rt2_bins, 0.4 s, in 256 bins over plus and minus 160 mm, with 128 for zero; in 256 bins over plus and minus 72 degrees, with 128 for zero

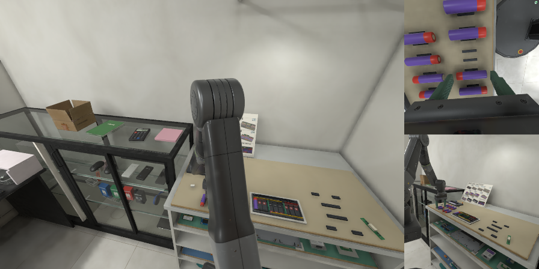R 411 187 890, 0 0 -100, -99 -17 0, 77. Base. Camera -85 36 1552, 80 33 -50, 38 -93 0

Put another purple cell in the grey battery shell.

0 128 128 127 128 128 128 133 128 128 128
